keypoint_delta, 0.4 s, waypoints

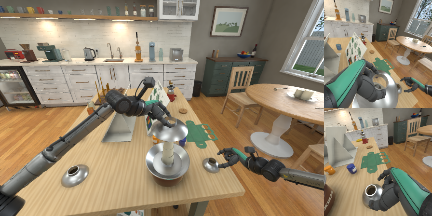R 304 551 443, -68 70 23, 32 0 95, 43, tips 15 7 124, 15 86 126, 6 44 74, -10 40 66, -22 39 60. L 31 293 422, 71 71 -4, -5 -1 -100, 32, tips 15 -14 124, 15 -77 125, 6 -45 62, -10 -43 56, -22 -42 51. Base. Camera 618, 1 50 87, 100 -1 0

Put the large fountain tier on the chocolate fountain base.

R500500500501499505498499496t500500500i500500500m500500500r500500500l500500500 L497617500503500514501500483t502479497i502521496m500500500r500500500l500500500 B500500500
